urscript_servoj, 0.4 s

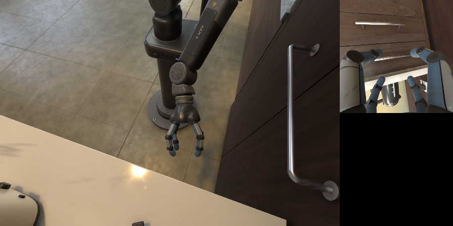R joints 102 -51 124 124 -11 -39 16, 572 259 837, 83 31 -46, 15 67 73, 89, tips 0 -53 146, 52 0 147, 0 52 147, -53 0 147. Camera 711 267 1360, -43 -18 -89, -33 95 -3
servoj([1.7726, -0.8965, 2.1629, 2.1607, -0.1927, -0.6810, 0.2723])
rq_move(104)
set_thumb([0.000, -0.053, 0.146])
set_index([0.052, 0.000, 0.147])
set_middle([0.000, 0.052, 0.147])
set_ring([-0.053, 0.000, 0.147])

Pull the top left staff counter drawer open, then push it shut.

servoj([1.7379, -0.8792, 2.1484, 2.2009, -0.1784, -0.6871, 0.2607])
rq_move(99)
set_thumb([0.000, -0.054, 0.146])
set_index([0.053, 0.000, 0.147])
set_middle([0.000, 0.054, 0.147])
set_ring([-0.054, 0.000, 0.146])
